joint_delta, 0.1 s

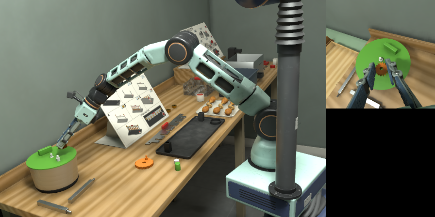R joints -26 44 -10 75 59 34 105, 709 360 173, 42 56 -71, 80 -60 0, 29. Torso joints 340. Base. Camera -450 952 714, 67 -66 -34, -73 -68 -9

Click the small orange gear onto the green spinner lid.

R507505512498513491485471 B500500500
